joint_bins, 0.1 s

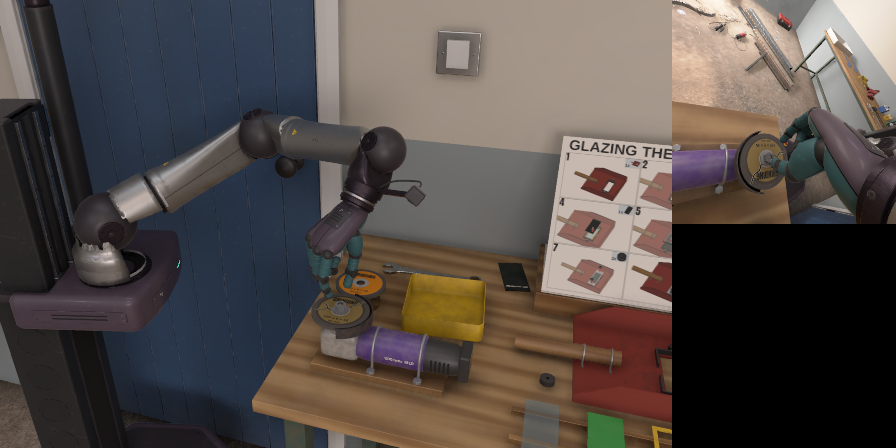R joints -31 70 -95 74 35 99 84, 515 -161 154, 0 0 -100, -72 -70 0, 15, tips 15 25 124, 15 68 126, 6 44 75, -10 40 66, -22 39 60. Torso joints 616. Base. Camera 577 -1032 735, -6 88 -47, 100 6 -2

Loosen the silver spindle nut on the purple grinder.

126 129 129 130 129 126 129 40 128 128 128 128 128 128 128 128 128 128 128 128 128 128 128 128 128 128 128
